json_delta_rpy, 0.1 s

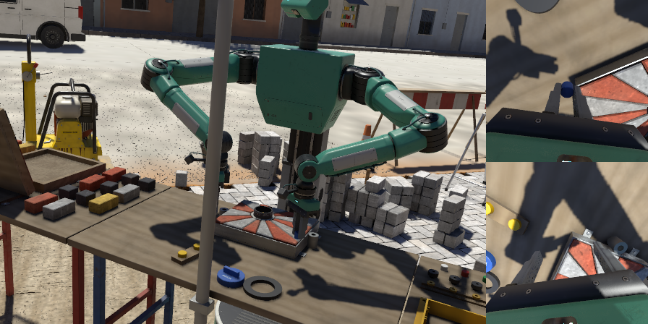R 537 -97 120, 0 0 -100, -84 -54 0, 91. L 550 212 108, 1 1 -100, -58 -81 -1, 21. Base. Camera 1891 610 748, -87 -39 -30, -44 89 9

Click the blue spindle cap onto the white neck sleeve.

{"right": {"position": {"x": 20.4, "y": -14.5, "z": 2.5}, "rotation": {"roll": 0.0, "pitch": -0.2, "yaw": -2.2}}, "left": {"position": {"x": -18.3, "y": -19.4, "z": 0.4}, "grip": 0.11}}
